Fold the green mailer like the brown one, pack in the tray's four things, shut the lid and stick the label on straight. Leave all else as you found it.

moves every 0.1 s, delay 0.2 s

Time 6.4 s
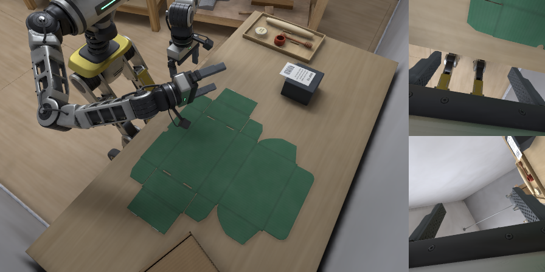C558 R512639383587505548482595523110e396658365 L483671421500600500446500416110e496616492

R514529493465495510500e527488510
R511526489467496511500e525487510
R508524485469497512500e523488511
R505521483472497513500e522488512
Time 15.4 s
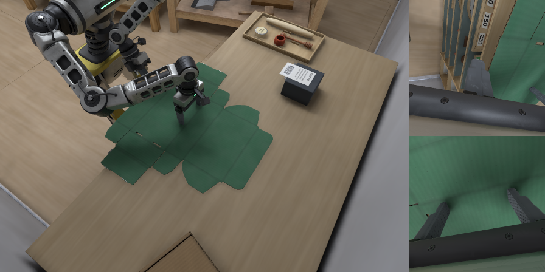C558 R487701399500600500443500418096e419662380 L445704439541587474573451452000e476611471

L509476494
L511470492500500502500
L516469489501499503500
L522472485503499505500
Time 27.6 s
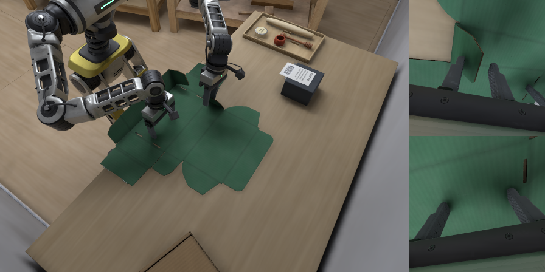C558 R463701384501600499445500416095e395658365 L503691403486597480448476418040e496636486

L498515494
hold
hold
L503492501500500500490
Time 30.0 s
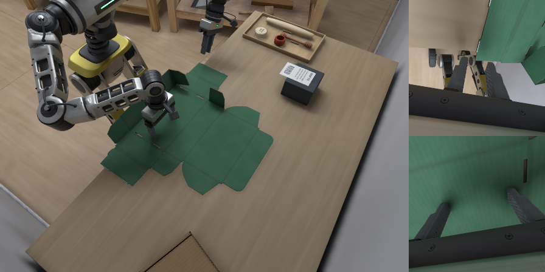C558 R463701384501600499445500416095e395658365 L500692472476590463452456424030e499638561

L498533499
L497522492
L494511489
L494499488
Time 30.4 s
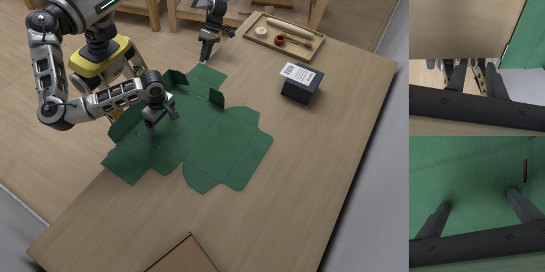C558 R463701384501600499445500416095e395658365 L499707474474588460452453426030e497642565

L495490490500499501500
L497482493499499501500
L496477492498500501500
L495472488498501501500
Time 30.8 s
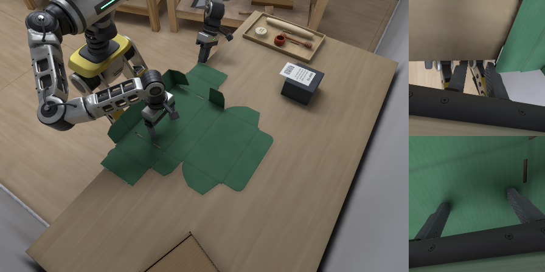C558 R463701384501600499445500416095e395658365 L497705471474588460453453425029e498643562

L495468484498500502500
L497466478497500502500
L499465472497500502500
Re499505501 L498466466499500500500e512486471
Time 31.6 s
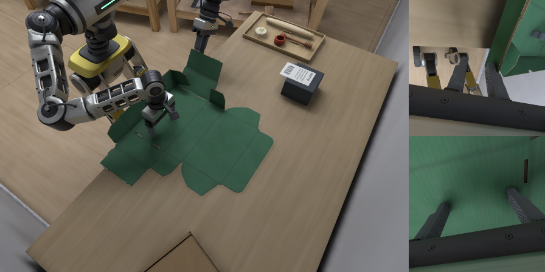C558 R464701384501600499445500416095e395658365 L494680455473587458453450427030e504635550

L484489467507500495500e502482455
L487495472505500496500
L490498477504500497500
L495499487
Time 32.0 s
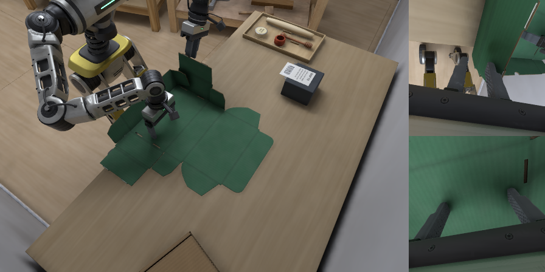C558 R464701384501600499445500416095e395658365 L486672439480593469450463422030e507627529

L499500495
hold
hold
R499512500500499501460 L508502509500500500540
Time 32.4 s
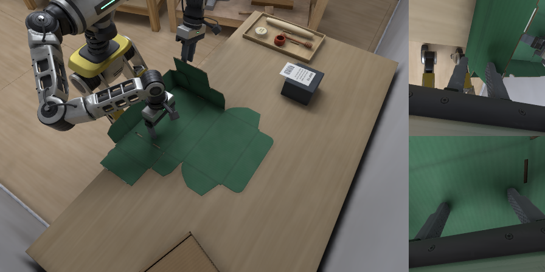C558 R464701384501600499445500416095e395658365 L484671435482594471449466421030e506624521

R499512500500499501460 L515503520500500500540
R499512500500499501460 L521505530500500500540
R498512498500500501478 L524504534500500500531
L526501536502500499500
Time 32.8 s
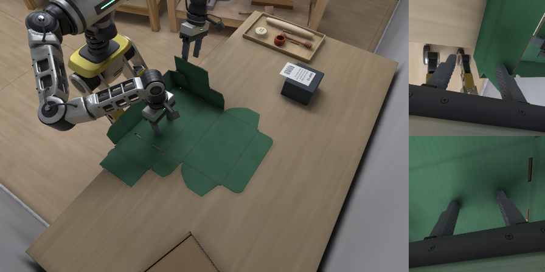C558 R464701385501600499446500416057e395658365 L488672441482594471449466421070e507625526

L527496535505500498500e495496528
L522488523509500495500
R499510499 L513481506512500493500
R499502499 L499478481514500492500
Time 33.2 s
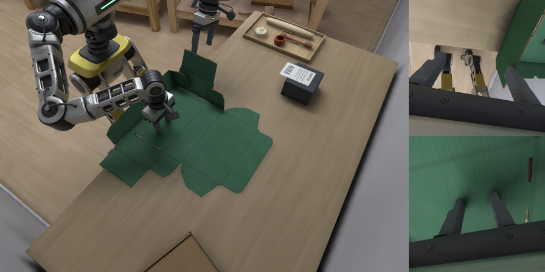C558 R464701384501600499445500416042e395658365 L498671456484595475449470420096e505627541

R499490499 L487479461513500491500
R499471497e502481496 L479486450511500492500
R500456495e501465493 L476495448509500494500
R501461481501500499500e497466493 L476506448505500497500
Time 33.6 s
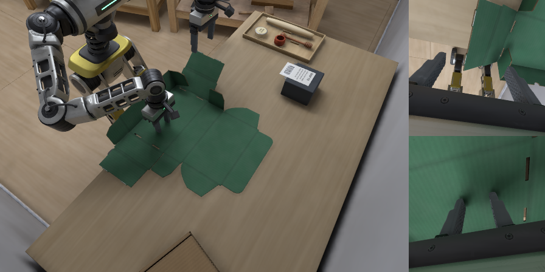C558 R463698384500600500445500416040e395658365 L497662446496600493446492416096e505617525

R502473465503500498500e491478494 L477516448
R501485453504500498500 L478523448500500499500
R501493449504500498500 L479528451
R501497448504500498500 L483539462
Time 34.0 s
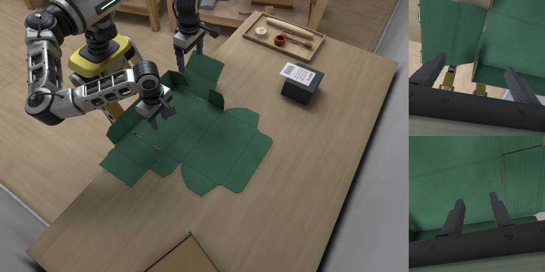C558 R464683373502600502446503416040e394646362 L487666424500600500446500416096e498614498

R501499449503500497500 L489550474
R501505454502500497500 L495556486
R501512460502500498500 L498556495
R501519475 L500545500
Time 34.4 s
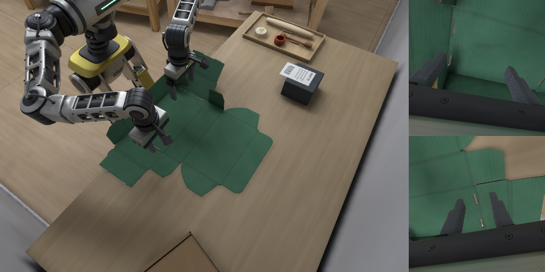C558 R464682354505600508446509417040e392644361 L481680410500600501446501416096e491623481

R501520490 L500533501
R500513498 L500522500
L500516500
R500501500 L500511500
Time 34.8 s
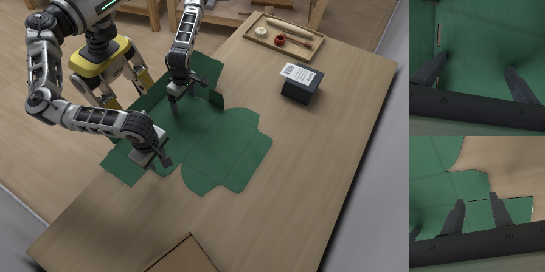C558 R464688343506599510446512417040e394645362 L481700409500600500446500416096e491633480

L500512500
hold
hold
hold
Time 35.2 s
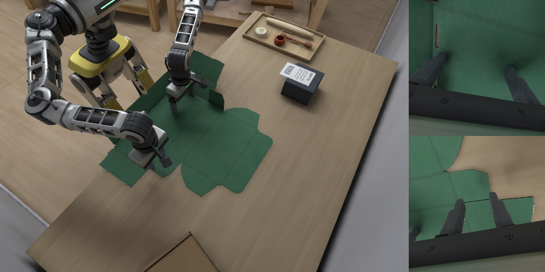C558 R464690343507599509446511417040e394646362 L480701409501600500446500416096e491634479

hold
R501501498
hold
R502502498
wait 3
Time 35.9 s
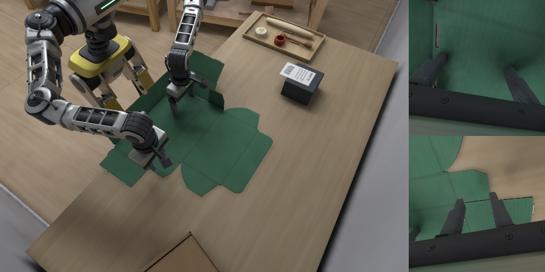C558 R464690343507599509446511417040e394646362 L480701409501600500446500416096e491634479

R500510498
R499520497
R498527496
R499527497499501501500
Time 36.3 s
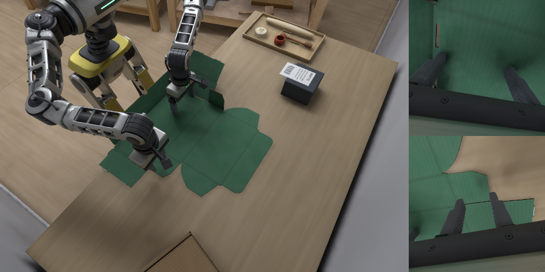C558 R464692342506599509446511417040e394646362 L480701409501600500446500416096e491634479

R501520500
R504511504
R505505505
R506505507
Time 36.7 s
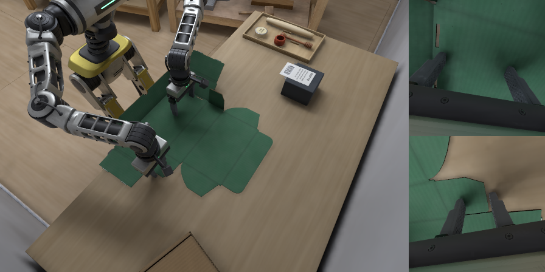C558 R464701342506600508445510417040e393650362 L480701409501600500446500416096e491634479

hold
R505503505501499500500
R504497505499499501500
R505489506497499503500
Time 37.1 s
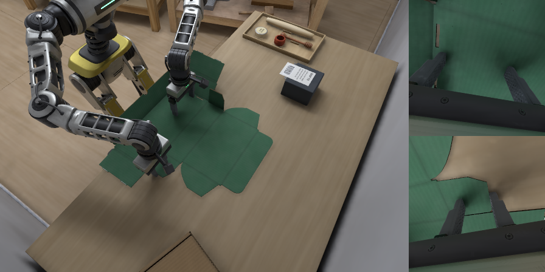C558 R464701343505600507445508417041e394650363 L480701409501600500446500416096e491634479

R507481508494500505500
R508479510492500505500
R505486505498499501500
R499495497506499497500
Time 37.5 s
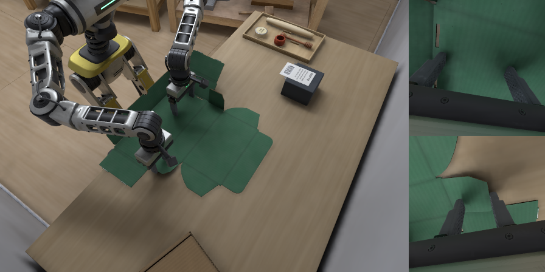C558 R465695344499600498444498417042e396648363 L480701409501600500446500416096e491634479

R495503491512500492500
R494508489515500490500
R496513492515500490500
R500514496514500491500
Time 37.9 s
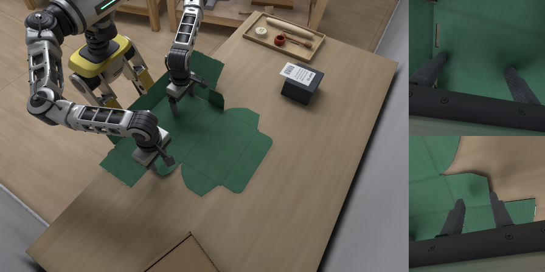C558 R464693343505600507445508417040e395647362 L480701409501600500446500416096e491634479

R504511503512500492500
R507504509511500493500
R510490513509500494500
R513478517507499496500
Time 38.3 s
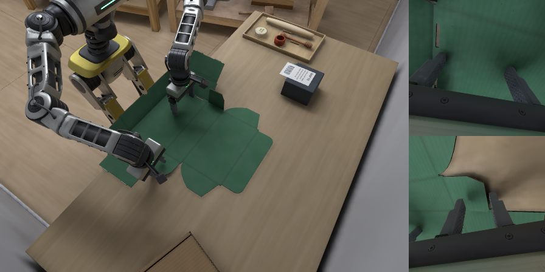C558 R464698343518595526448531421040e391651362 L480701409501600500446500416096e491634479

R519477528
R523484533500499501500
R523492532495500504500
R522500530492500506500
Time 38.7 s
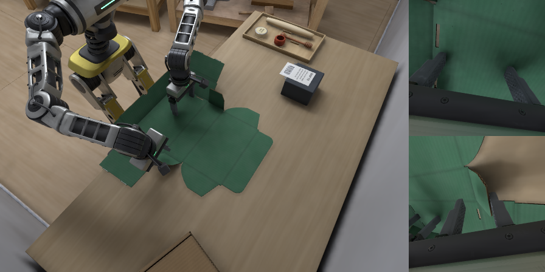C558 R469690351522592532450539423040e392650362 L480701409501600500446500416096e491634479

R521512529490500507500
R519521525489500507500
R514524518492500505500
R509523510496500503500
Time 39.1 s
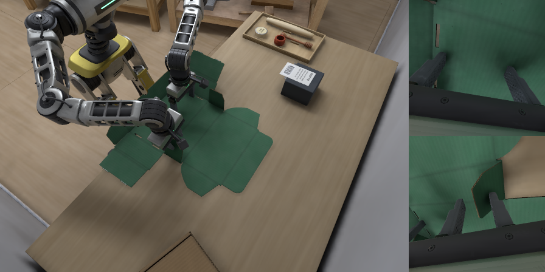C558 R478691364514597520447524419040e399649364 L480701409501600500446500416096e491634479

R504515504
hold
hold
R499493496501500500524
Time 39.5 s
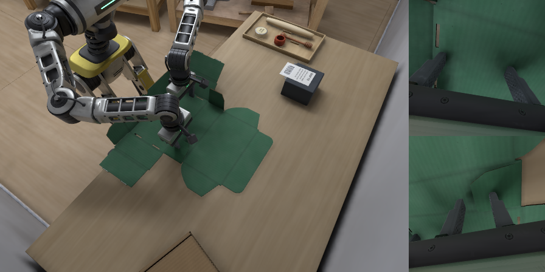C558 R481698368510599514446517418040e404651367 L480701409501600500446500416096e491634479

R496483493
R492477486
R489476481500500501500
R487473477498500502500
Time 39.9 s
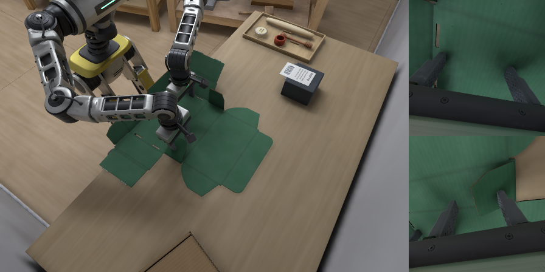C558 R480693366510598514446518418064e404650366 L480701409501600500446500416096e491634479

R484471476496499503500
R478471483494491503500
R472475492493483503500
R468484499495477502500
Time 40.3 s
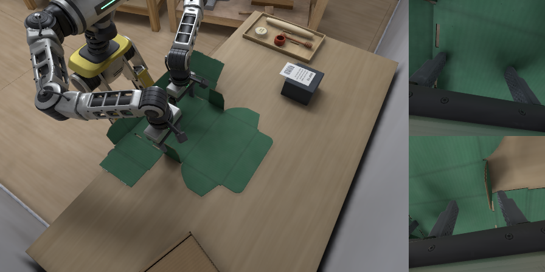C558 R473681357507599511447513416064e401644364 L480701409501600500446500416096e491634479

R467493503497473502500
R466497505497472501500
R466498507497472501500
R465499508498472500500
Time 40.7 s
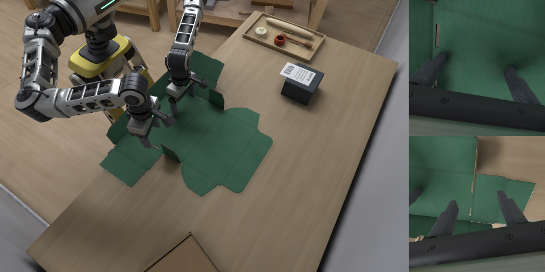C558 R459675357502600504479505402064e391640361 L480701409501600500446500416096e491634479

R465500511499472500500
R463501515500472499500
R461503518501472498500
R459505522502473497500
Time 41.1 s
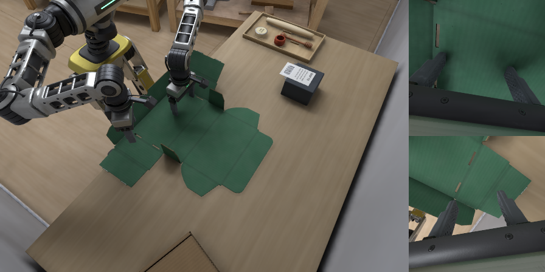C558 R444674362502600501521501402064e376641359 L480701409501600500446500416096e491634479

R458505526503473497500
R458505527504473496500
R459506527504473496500
R461512525503475497500
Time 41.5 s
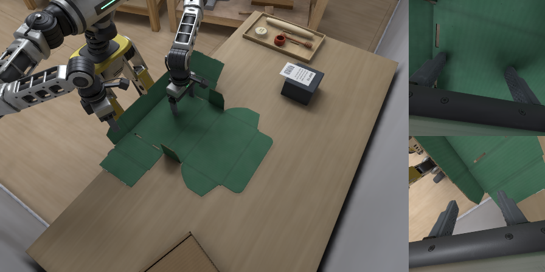C558 R425675372506600505558501419064e356640360 L480701409501600500446500416096e491634479

R467520522503478497500
R480530513503486498500
R495535502
R512528488
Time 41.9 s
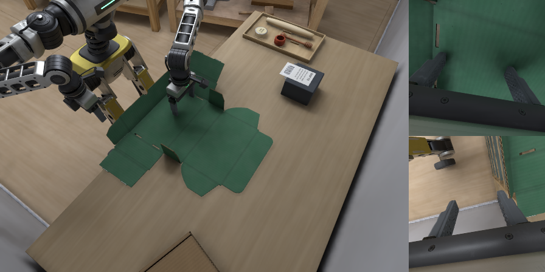C558 R410681382508599511582499443064e336637368 L480701409501600500446500416096e491634479

R524515479
R532506477
R536502481e536511483
R540501491
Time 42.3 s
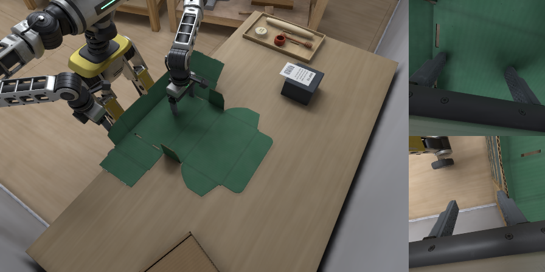C558 R415691377508599512583500445064e338638367 L480701409501600500446500416096e491634479

R540501502
R534501515
R527500524
R517500528
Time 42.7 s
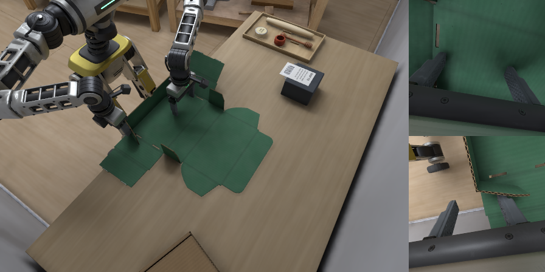C558 R429691375508599512583500445064e354643361 L480701409501600500446500416096e491634479

R509501524
R503501514
R501501505
hold
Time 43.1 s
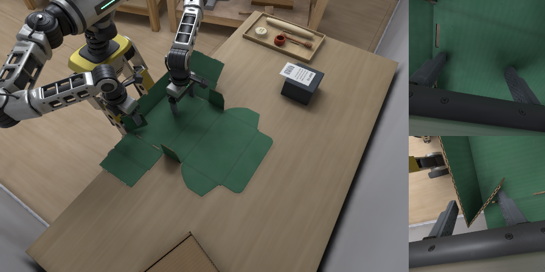C558 R437691386508599512583500444064e364645359 L480701409501600500446500416096e491634479

hold
hold
R503501500500499500460
R506501502500499500460
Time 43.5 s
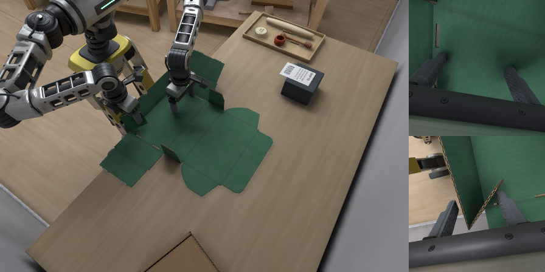C558 R437691387508599512583500445064e364646359 L480701409501600500446500416096e491634479

R508502502500500500465
R507502502
hold
R502501502
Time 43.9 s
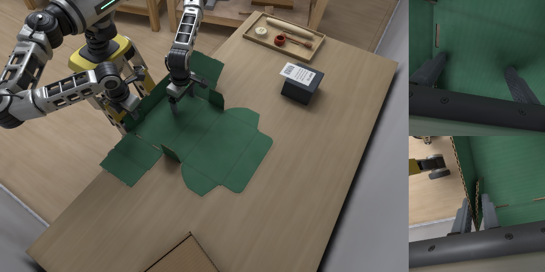C558 R439691388508599511583499445013e366646359 L480701409501600500446500416096e491634479

hold
hold
R502501502501499501500
hold
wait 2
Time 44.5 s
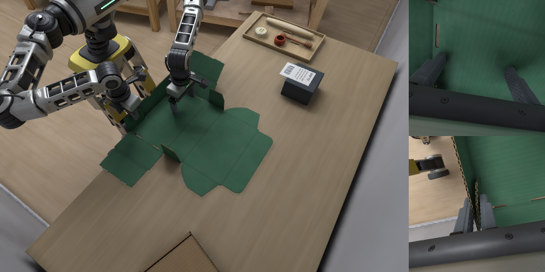C558 R439691388508599511583499444012e367646359 L480701409501600500446500416096e491634479

R505499500501499500540
R509495498501499500540
R509487495501499500540
R508481493501500500536
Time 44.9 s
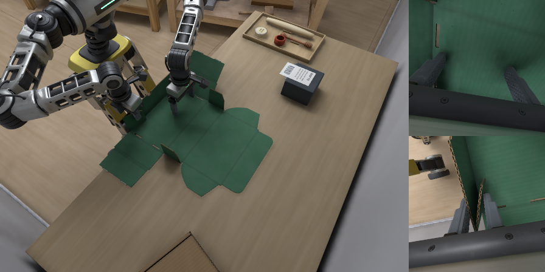C558 R440690388508599511583499445038e368646359 L480701409501600500446500416096e491634479

R508476490
R510476485500500501500
R515481473
R521487462 L500510500
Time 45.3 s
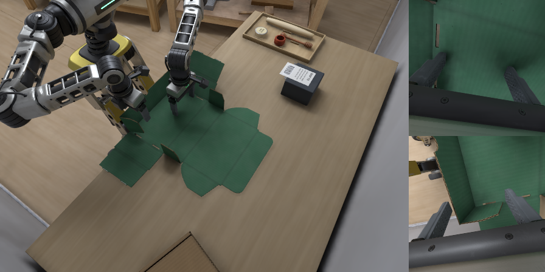C558 R444681385508599512583500445087e372644359 L480701409501600500446500416096e491634479

R525492456499500501500 L500502499
R526495456 L498493497e498494498
R529500460501500503500 L489491484e487494486
R532505465502499505500 L480493472500501500500
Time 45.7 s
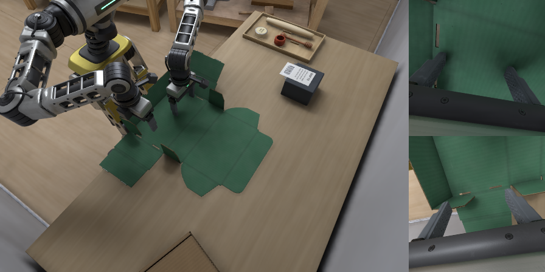C558 R451676371507599512584501445087e379642359 L480701409500600500446500416096e491634479

R533511472503499507500 L480503474
R532515478504499507500 L488510484
R527513485504499506500 L495513493
R521511489502499505500 L498513497
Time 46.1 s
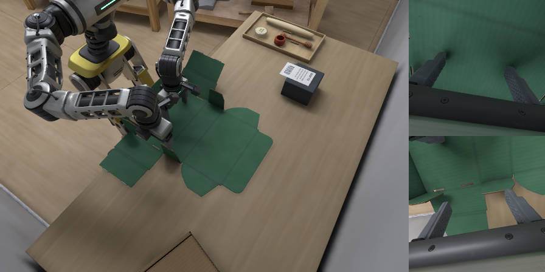C558 R466678355498599516584510446087e396640362 L474700399500600500445500416096e483634471

R512507493501499503500 L499513499
R506505495
R502503497
hold
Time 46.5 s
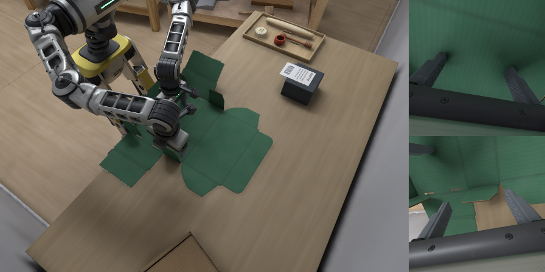C558 R473681352492598520584518448087e413638370 L473701398500600500445500416097e481635469

hold
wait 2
R500502498
hold
R501502498 L499514499
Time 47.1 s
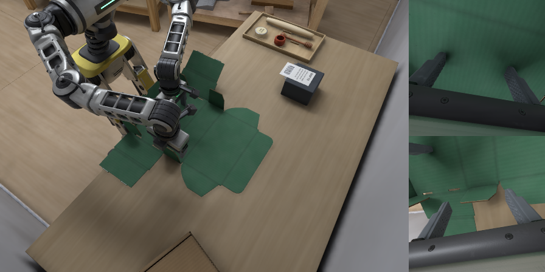C558 R473681352492598520584517448087e413638370 L473701398500600500445500416097e481635469

hold
hold
R498510500500501500500
R494517501
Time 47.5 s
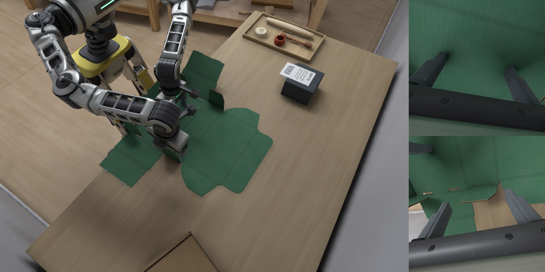C558 R473682352492598520584517448087e413638370 L473701398500600500445500416097e481635469

R491517503
R490510505
R488500507
R485492509
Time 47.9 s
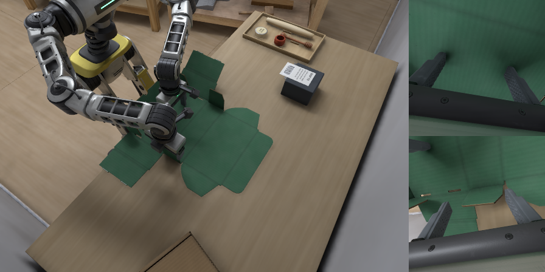C558 R470687353492598519583517447087e409642368 L473701398500600500445500416097e481635469

R480491512501500502500
R477493514e475496491
R475497516e475492491 L500514499
R473501516
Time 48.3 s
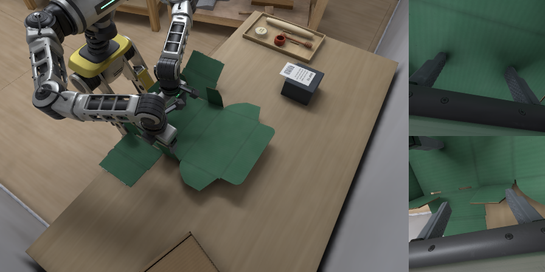C558 R465682357495598518583514446089e400642364 L473701399500600500445500416097e481635469

R474507516501500502500
R476512515500501500500
R480515513499501498500
R484516509498501497500
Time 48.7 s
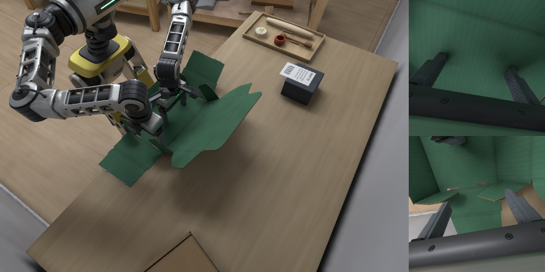C558 R455679363498599516584510446088e388640360 L473701399500600500445500417097e481636469

R488516506498501497500
R491514503498501498500
R495512501500501500500
hold
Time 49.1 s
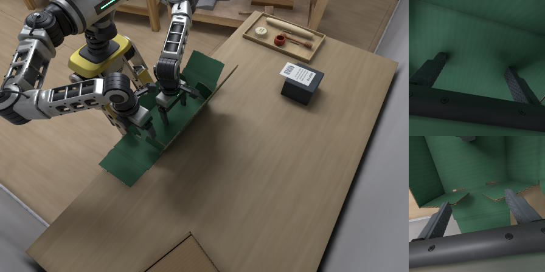C558 R450681367507599510583500445087e376641359 L473701399500600500445500417097e481636469

hold
hold
R498513500501500502493
R498514500
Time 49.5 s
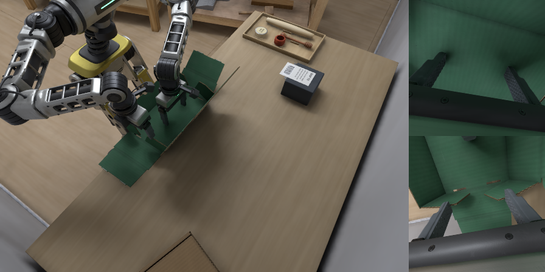C558 R449681367508599510583499444087e374641359 L473701399500600500445500417097e481636469

hold
R498514500500500502493
R498515500
R498515500501500501493
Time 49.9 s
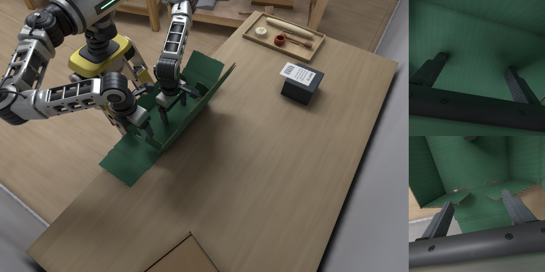C558 R449682368508599510583499444072e374641359 L473701399500600500445500417097e481636469

R498516500
R498516500501499502493
R498517500
R498516499500500502493
